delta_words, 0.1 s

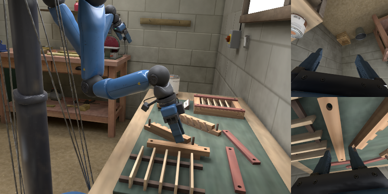R 142 365 745, 40 91 -8, 19 0 98, 50. L -136 101 1661, 40 78 48, -66 -12 74, 94. Base. Camera 1388, 2 30 96, 100 -6 0

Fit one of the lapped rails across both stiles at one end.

R down 1 near 1 cw 1 L right 0 B500500500
